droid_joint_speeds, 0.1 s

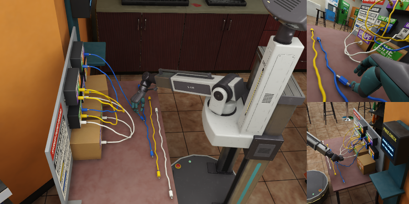R joints 39 67 111 46 -83 -91, 519 -197 807, -12 29 -95, 71 69 12, 23, tips 15 28 122, 23 66 123, 7 67 123, -9 31 78, -19 32 70. Torso joints 707. Base. Camera 446 1151 2095, -1 -75 -66, -100 -4 6

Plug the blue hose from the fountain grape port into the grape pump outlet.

[0.05, -0.15, -0.077, 0.09, 0.38, 0.15, 0.75, 0.000, 0.000, 0.000, 0.000, 0.000, 0.000, 0.000, 0.000, 0.000, 0.000, 0.000, 0.000, 0.000, 0.000, 0.000, 0.000, 0.000, 0.000, 0.00]
